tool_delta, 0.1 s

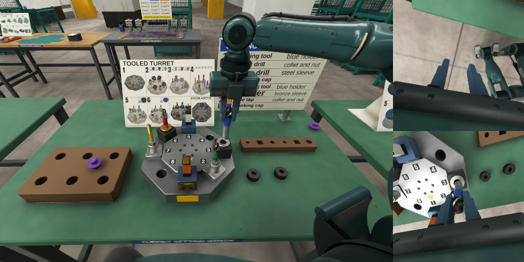R 89 274 390, 1 100 0, 100 -1 0, 20. L -461 290 79, 0 100 0, 100 0 3, 36. Base. Head -22 40. Camera 505, 0 64 76, 100 0 0

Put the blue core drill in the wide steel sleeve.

R499496499500500500481 L500500500 B500500500
